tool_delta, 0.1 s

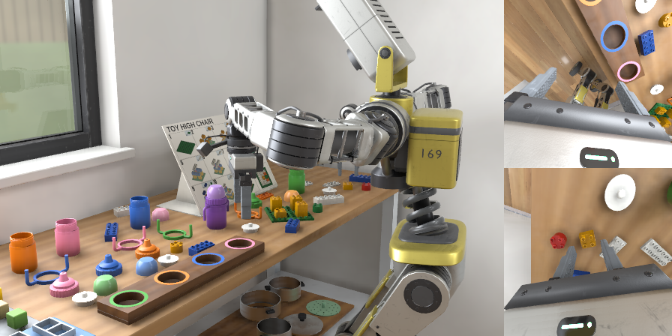R 335 484 1967, 0 100 0, -100 0 4, 46. L -23 373 1217, 0 100 0, -15 0 99, 110. Base. Camera 545, 0 23 97, 100 0 0

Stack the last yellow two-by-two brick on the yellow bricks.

R500500528 L500500500 B500500500
